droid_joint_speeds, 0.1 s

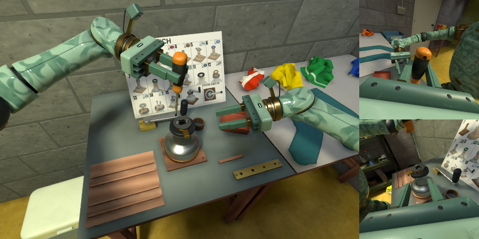R joints 72 41 -70 81 -57 71 -104, 540 -79 939, -11 96 -27, 99 11 0, 44. L joints 89 33 -70 75 -55 89 -105, 529 44 1091, -35 -92 -21, -93 36 -4, 32. Torso joints 260. Base. Head 6 46. Camera 180 8 1296, 69 7 -72, 10 -100 0

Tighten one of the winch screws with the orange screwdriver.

[0.00, -0.01, 0.00, -0.02, 0.00, 0.01, -0.01, 0.60, -0.24, 0.32, 0.16, 0.63, 0.13, -1.05, 0.74, 0.79, 0.000, 0.000, 0.000, 0.00, 0.00, 0.00]
